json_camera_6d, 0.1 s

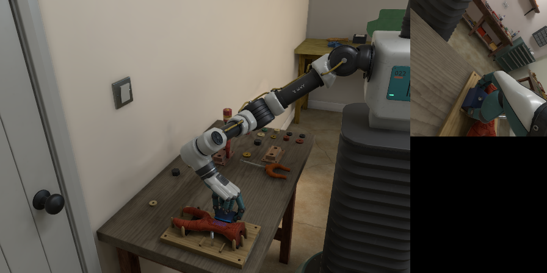R 69 241 1078, -1 95 32, 90 14 -40, 47, tips 16 14 124, 24 76 126, 7 76 125, -10 43 56, -22 42 50. Base. Camera 755, -4 -90 -44
{"arm": {"position": [0.069, 0.241, 1.078], "rotation": [0.428, -0.285, 0.857, 0.904, 0.141, -0.404], "gripper": 0.047, "thumb": [0.016, 0.014, 0.124], "index": [0.024, 0.076, 0.126], "middle": [0.007, 0.076, 0.125], "ring": [-0.010, 0.043, 0.056], "little": [-0.022, 0.042, 0.050]}, "base": [0.000, 0.000, 0.000]}

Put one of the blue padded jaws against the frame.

{"arm": {"position": [0.069, 0.243, 1.080], "rotation": [0.428, -0.287, 0.857, 0.904, 0.142, -0.404], "gripper": 0.033, "thumb": [0.019, 0.049, 0.114], "index": [0.022, 0.059, 0.122], "middle": [0.006, 0.060, 0.120], "ring": [-0.011, 0.043, 0.056], "little": [-0.022, 0.042, 0.050]}, "base": [0.000, 0.000, 0.001]}
